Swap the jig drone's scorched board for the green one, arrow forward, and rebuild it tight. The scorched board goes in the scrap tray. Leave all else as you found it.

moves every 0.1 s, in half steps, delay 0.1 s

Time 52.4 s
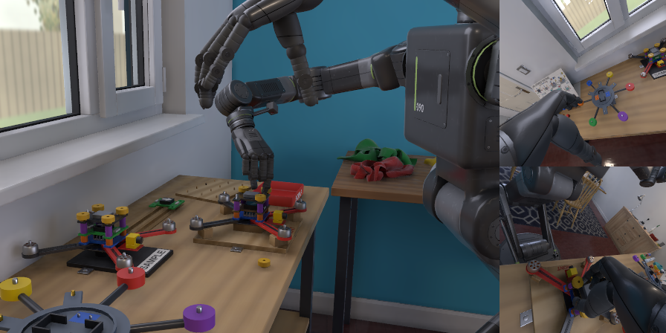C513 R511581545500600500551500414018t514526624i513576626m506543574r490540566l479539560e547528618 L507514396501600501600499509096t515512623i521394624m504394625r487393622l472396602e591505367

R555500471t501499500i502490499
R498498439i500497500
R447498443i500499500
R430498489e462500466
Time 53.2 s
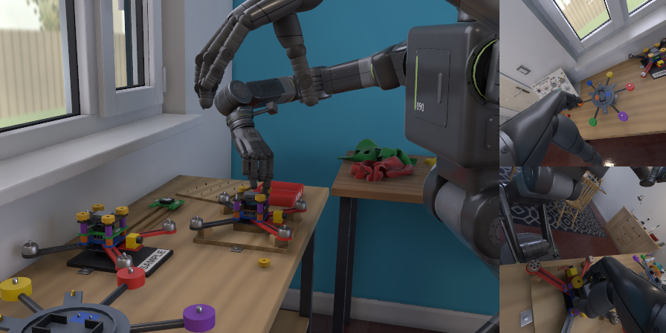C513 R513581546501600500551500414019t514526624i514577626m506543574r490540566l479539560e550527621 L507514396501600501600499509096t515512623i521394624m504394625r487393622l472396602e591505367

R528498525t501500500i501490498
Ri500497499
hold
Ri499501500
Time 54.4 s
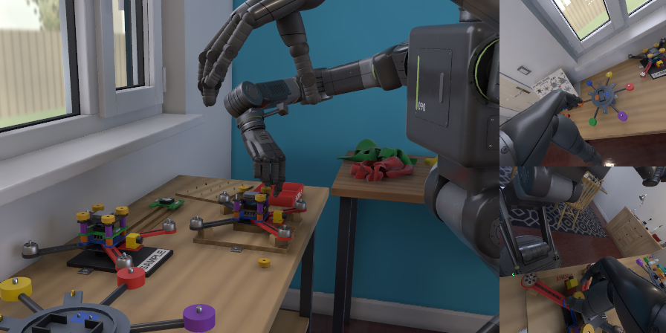C513 R512581539500600500551500414020t519520625i515568625m506543574r490540566l479539560e545528616 L507514397500600500600500509096t515512623i521394624m504394625r487393622l472396602e591505367

R492498534t494506499
R530494513t498502500
R538496499t500501500
Rt501500500
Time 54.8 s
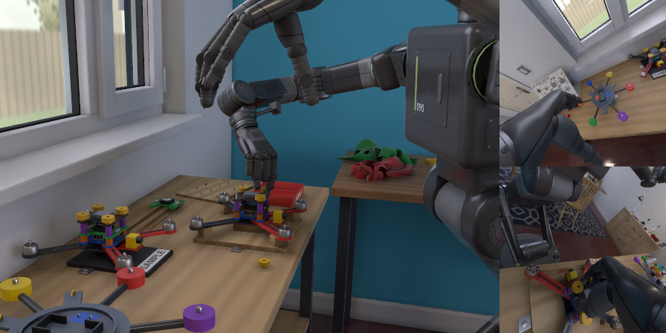C513 R513581542500600500551500414015t514526624i515569625m506543574r490540566l479539560e547528618 L507514397501600500600499509096t515512623i521394624m504394625r487393622l472396602e591505367

hold
hold
hold
hold
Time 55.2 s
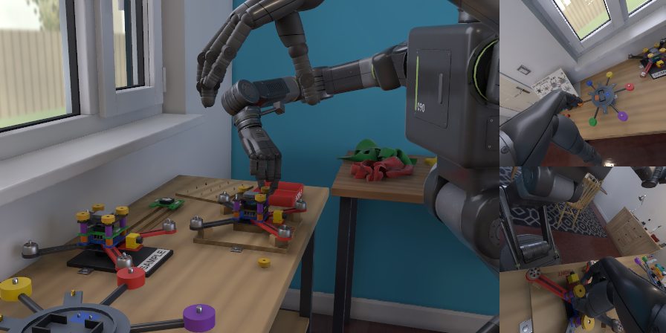C513 R513581542500600500551500414015t515526624i515569625m506543574r490540566l479539560e548528619 L507514397501600500600499509096t515512623i521394624m504394625r487393622l472396602e591505367

Rt500505500i500496500
hold
Rt500505500
Rt500499500i500496500
hold
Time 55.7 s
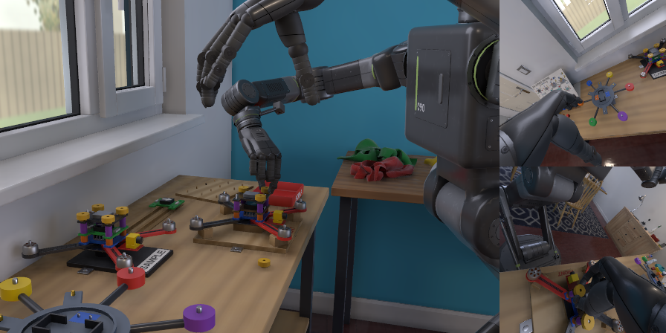C513 R513581542500600500551500414010t515529625i515566625m506543574r490540566l479539560e548528619 L507514397501600500600499509096t515512623i521394624m504394625r487393622l472396602e591505367

Rt500504499i500498500
Rt501512497i501494498m500500498r500500498l500500498
Rt502518495i502488496m501500497r500500497
R501498502500492500500t502517495i502486495m501500497r500500497l501500497
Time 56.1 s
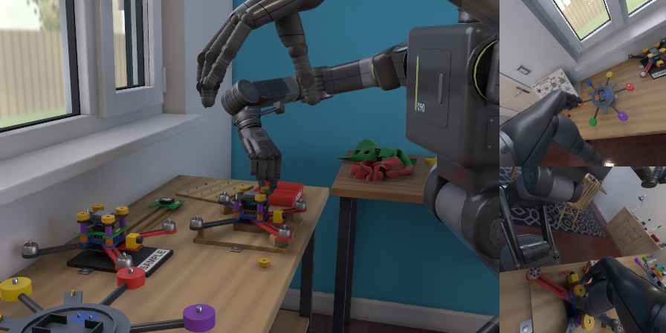C513 R513581542500600500551500414008t515530624i515564625m506543573r490540565l479539558e548528619 L507514397501600500600499509096t515512623i521394624m504394625r487393622l472396602e591505367

R501496502500476500500m500500497r500500497
R502494499500464500500m500500497r500500497l501500498
R502494499500458500500m500500497r500500497l500500498
R501494502500456500500m500500497r500500497l500500498
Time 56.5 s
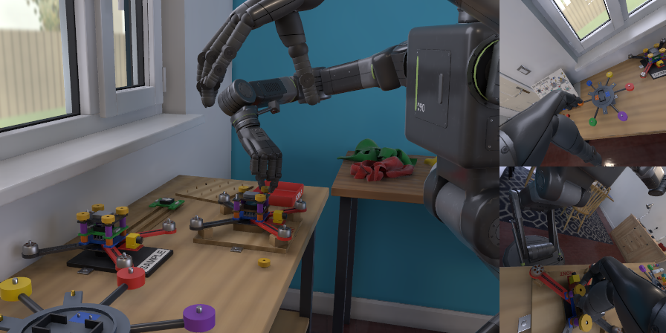C513 R513580542500600500562500421008t515531624i515564625m507543570r490540562l479539556e545528616 L507514397501600500600499509096t515512623i521394624m504394625r487393622l472396602e591505367

R501494502500456500500
R501494502500458500500m500500497r500501497l500501498e473494472
R502496499500458500500
R502488499500468500500m500500497l500501498
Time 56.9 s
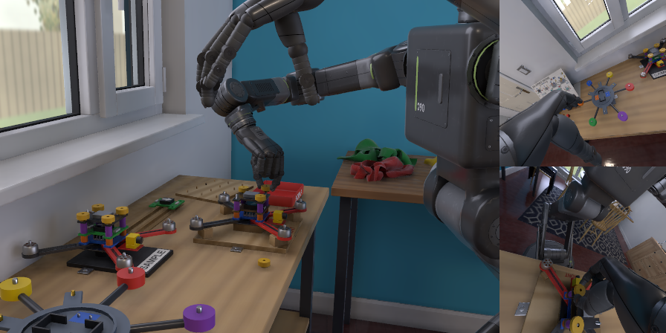C513 R513580542500600500582500443008t515531624i515564625m507543566r490540559l479540553e540528611 L507514397501600500600499509096t515512623i521394624m504394625r487393622l472396602e591505367

R502476499
R498468488500506500500m500501498r500501499l500501499
R495474466500526500500
R488484438500542500500
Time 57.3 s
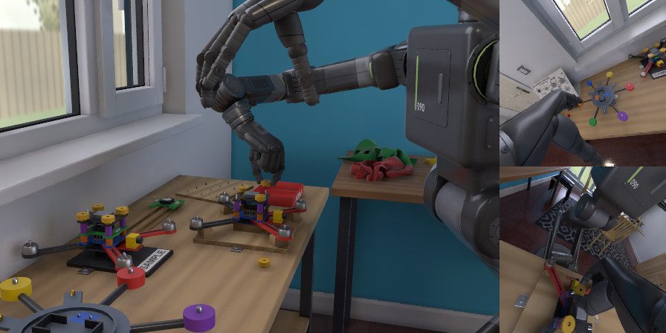C513 R513575540500600500588500452008t515531624i515564625m507544563r490541557l478541551e537527608 L507514397501600500600499509096t515512623i521394624m504394625r487393622l472396602e591505367

R481492410500558500500m500501500r499502499
R476502389500568500500e480508468
R476512385498574501500e479508466
R476522385499576503500
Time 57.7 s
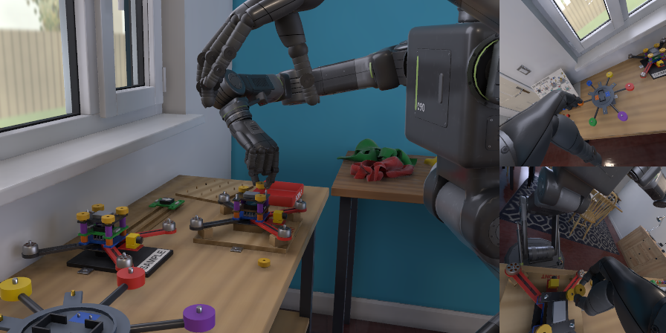C513 R509575522501600501562500422008t515531624i515564625m507545563r490543556l478542551e533528601 L507514397501600500600499509096t515512623i521394624m504394625r487393622l472396602e591505367

R476532385499576503500
R481548393498574501500
R482566407498574501500
R487576432499568503500
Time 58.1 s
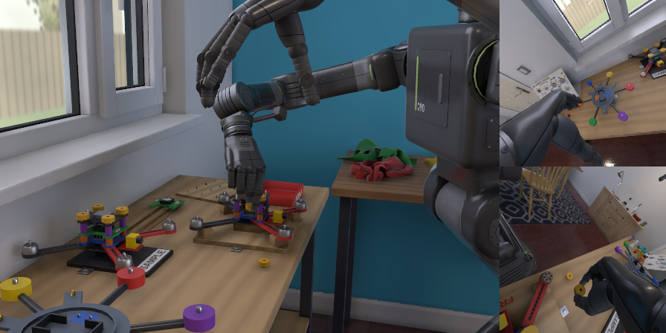C513 R504583500501600501516501401008t515531624i515564625m507545563r490543556l478542551e529533592 L507514396501600500600499509096t515512623i521394624m504394625r487393622l472396602e591505367

R491578457498560504500
R498574480498546504500
R502562495498528501500e510528494
R502546499498514501500
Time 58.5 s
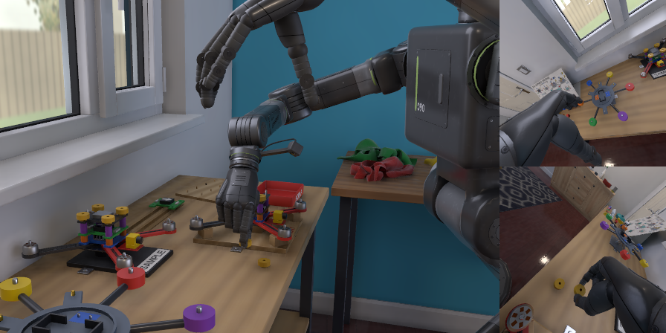C513 R502596492500600500481500402008t515531624i515564625m507545563r490543556l478542551e530539589 L507514396501600500600499509096t515512623i521394624m504394625r487393622l472396602e591505367

R501528502
R502516503501502502500
R501506502
R501502502
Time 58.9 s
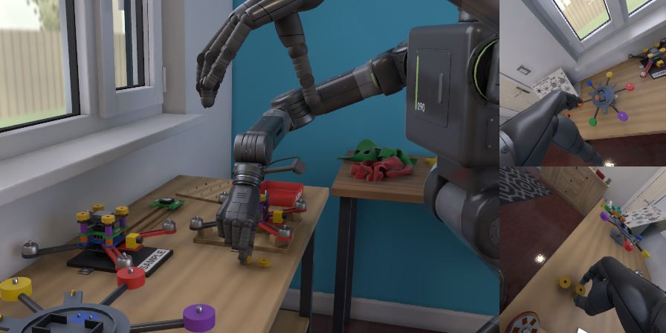C513 R502603491500600500475500403008t515531624i515564625m507545563r490543556l478542551e531542588 L507514397501600500600499509096t515512623i521394624m504394625r487393622l472396602e591505367

hold
hold
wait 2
R501498502500498500500t501508498i501493498
R501498502500496500500t500499500i500499500
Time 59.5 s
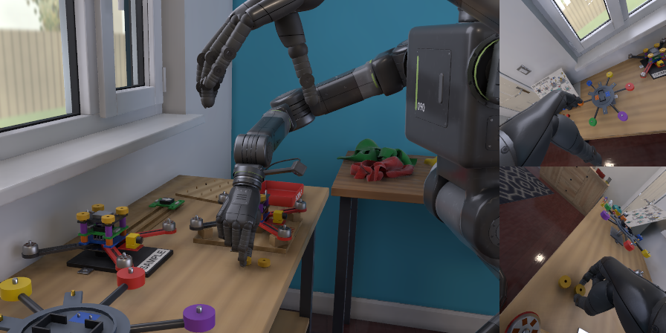C513 R502603491500600500475500403009t515531624i515564625m507545563r490543556l478542551e531542588 L507514396501600500600499509096t515512623i521394624m504394625r487393622l472396602e591505367

R501498502500498500500i500501500
R501496502500502500500t500499500i500501500
R501482502t500499500i500502500
R501462502498506501500t500497500i500502500
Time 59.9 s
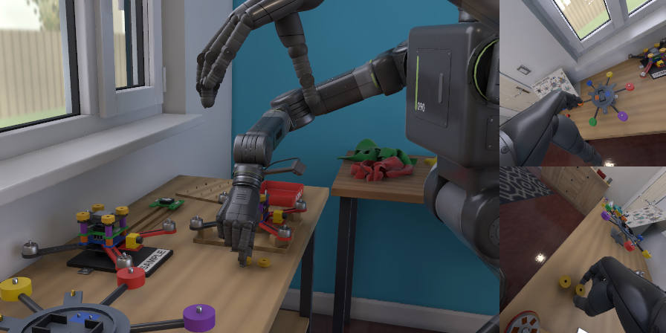C513 R502603491500600501475501403012t515529624i515566625m507545563r490543556l478542551e531542588 L507514397501600500600499509096t515512623i521394624m504394625r487393622l472396602e591505367

R501436506498522501500t500493500i500506500m500499504r500498504l500499502
R505424513500544500500i500505500m500499506r500499504l501498505
R508418526500562500500m500500506r500498507l500499504
R509424541500572500500t500498500m499500506
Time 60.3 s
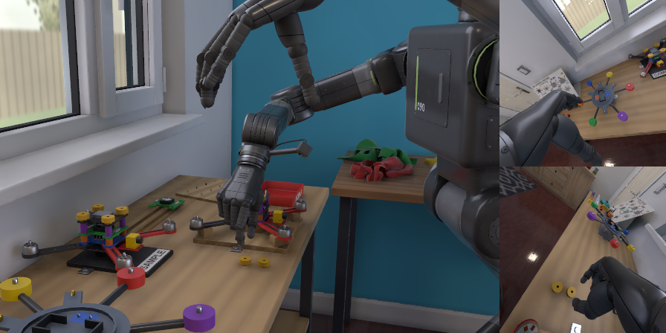C513 R503591493500600500457500410020t515523624i515572625m507544568r490542560l478540555e531539591 L507514397501600500600499509096t515512623i521394624m504394625r487393622l472396602e591505367

R512436558500576500500m499499505r500501503l500500502
R514448570500578500500m500500502r500500502e512494530
R517462578500578500500m500500502r500500502l501500502e514494529
R517470582500578500500
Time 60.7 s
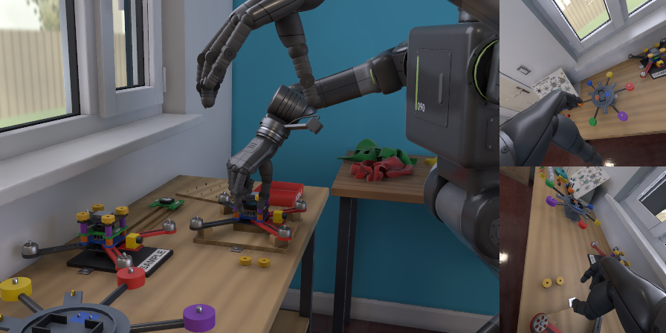C513 R505578506499600500414499449021t515522624i515572625m506544573r490541565l478540557e534537598 L507514397501600500600499509096t515512623i521394624m504394625r487393622l472396602e591505367

R518476584499576498500r500499501l501500501
R518482584501576497500m500500501l500500501
R518492580502572499500
R516506569502562499500l500499501
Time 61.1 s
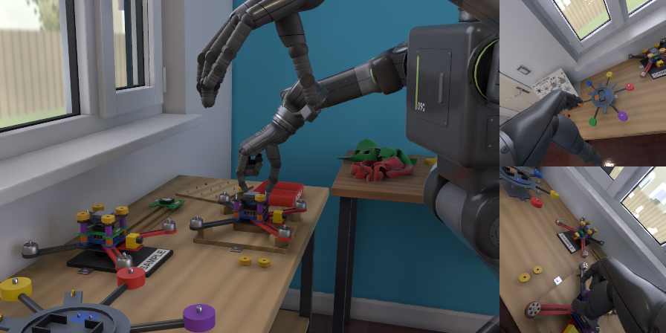C513 R509574522499600499400499498021t515522624i515572625m506543574r490540566l478540559e537539602 L507514397501600500600499509096t515512623i521394624m504394625r487393622l472396602e591505367

R511524549502548499500e507516501
R507536528501532497500
R503534510502516499500
R502524503502506499500
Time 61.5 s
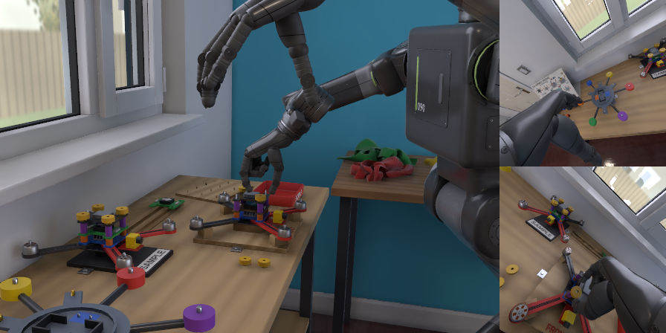C513 R510580529499600499403500523021t515522624i515572625m506543574r490540566l478539559e539542602 L507514397501600500600499509096t515512623i521394624m504394625r487393622l472396602e591505367

R501512502
R501506502
hold
hold
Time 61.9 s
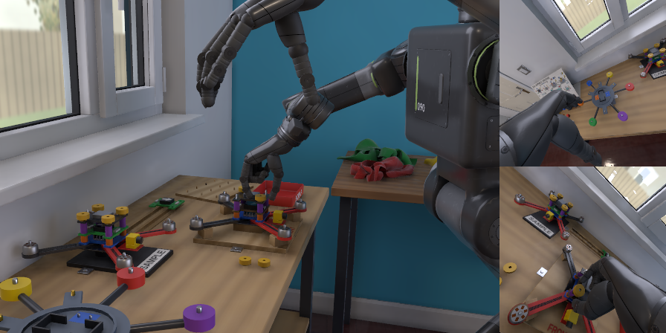C513 R510582529500600500403500524021t515522624i515572625m506543574r490540566l478539559e539543602 L507514396501600500600499509096t515512623i521394624m504394625r487393622l472396602e591505367

hold
Rt500505500i500496500
hold
Rt500505500i500496500
Rt500504500i500496500
Rt500504500i500496500
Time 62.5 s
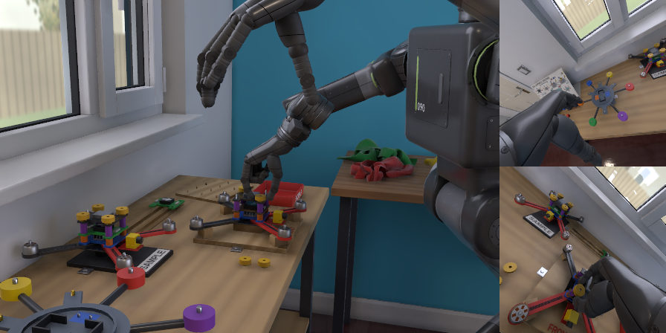C513 R510582529500600500403500523014t515527624i515569625m506543574r490540566l478539559e539543602 L507514397501600500600499509096t515512623i521394624m504394625r487393622l472396602e591505367

Rt500504500i500496500
Rt500499500i500496500
Rt500504499i500496499
Rt501513496i501488496m500500497r500501498l501501498
Rt502521493i503481493r500500497
R501500502500476500500t502521493i503481493m500500497r500500497l501501497
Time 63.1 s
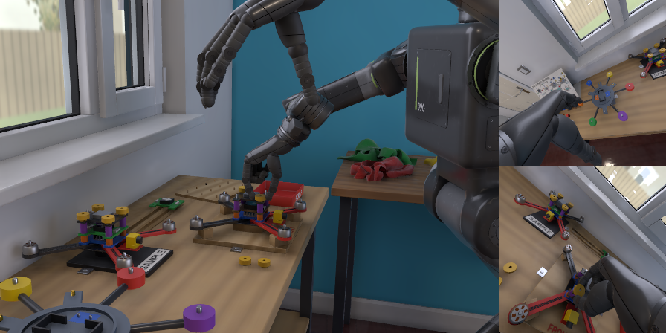C513 R510582529500600500403500523010t515529624i515565625m506543573r490540565l478539559e539543602 L507514397501600500600499509096t515512623i521394624m504394625r487393622l472396602e591505367

R501500502499434498500m500500497r500500497
R501498502499398498500i503481494m500500497r500500497l500500498e550442589
R502498503500384500500i503482494m500500497r500500497l500500498
R502498503498386501500m500500497r500500497l500500498e548436569
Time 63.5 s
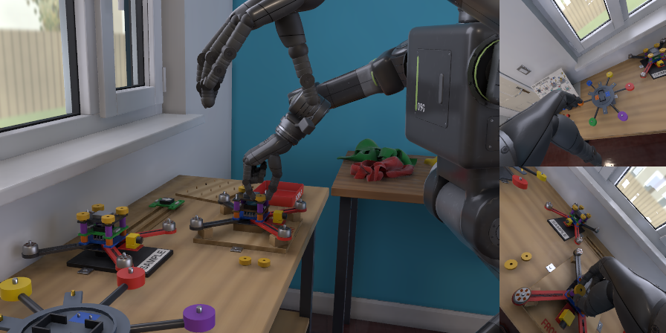C513 R510582529501600501403501476007t517531624i515564625m506544569r490540561l479540555e547534615 L507514397500600500600499509096t515512623i521394624m504394625r487393622l472396602e591505367

R501500502497396499500
R501498502497408499500t499519494m500500497r500501498l500501498e516450528
R501498502498440501500
R501498502498474501500
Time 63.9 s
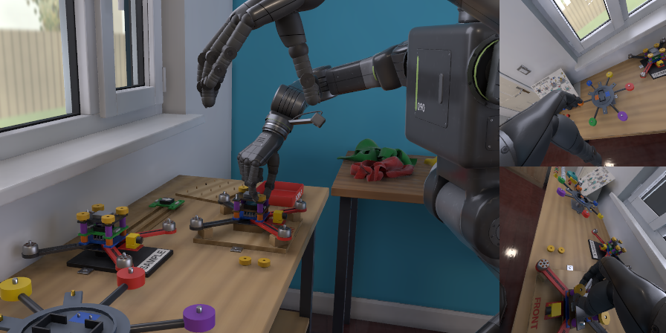C513 R510582529500600501435501424007t517531624i515564625m506544566r490540558l478541553e551526622 L507514397501600500600499509096t515512623i521394624m504394625r487393622l472396602e591505367

Rt498519493i503481493m500501498r500501498l500501498
hold
hold
Rt500510497i502489497
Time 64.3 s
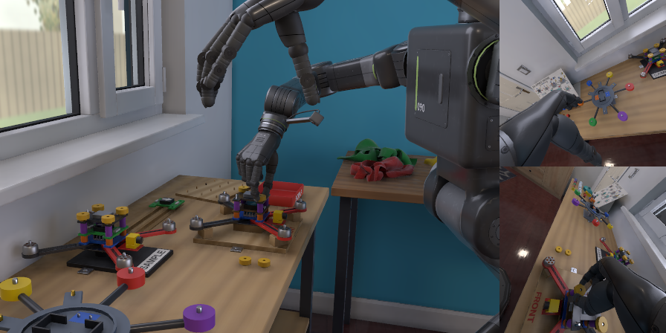C513 R510582529500600500444500417008t516532624i515564625m506545563r490542556l478542551e551525622 L507514397501600500600499509096t515512623i521394624m504394625r487393622l472396602e591505367

R500498500500504500500t500501500i500499500m500500501r500500501l500500501
R501500502500536500500t500499500i500501500e503528494
R500500504500568500500t500499500i500501500
R504498523500570500500t500499500i500502500
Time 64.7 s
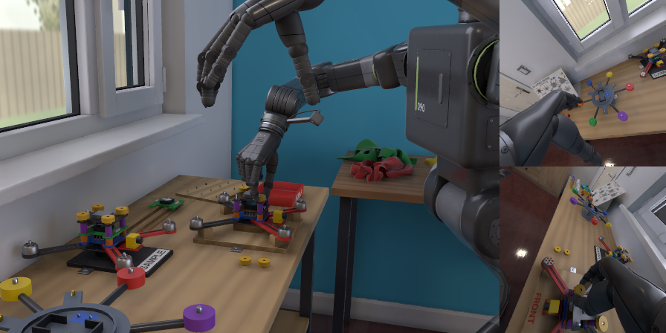C513 R510582529500600500433500426011t516529624i515566625m507545564r490541557l478542551e552529621 L507514397501600500600499509096t515512623i521394624m504394625r487393622l472396602e591505367

R508496535500548500500
R529498502500524500500
R542500453i500496499
R515500429i501493499
